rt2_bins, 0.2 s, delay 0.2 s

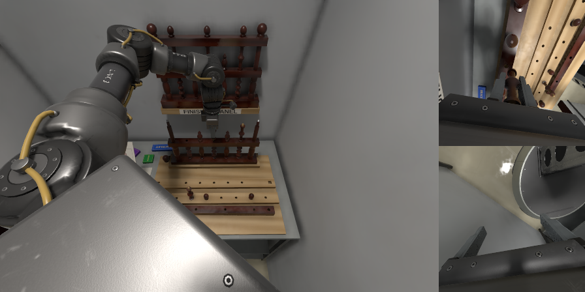R 10 -298 622, 1 2 -100, 1 100 2, 110. L 526 423 1041, -1 0 -100, -77 -64 1, 25. Base. Head 39 50. Camera 110 49 1611, 50 41 -77, 63 -78 0

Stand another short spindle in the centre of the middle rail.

0 128 128 128 128 128 128 0 128 128 128 128 128 128 255 128 128 128 128 128
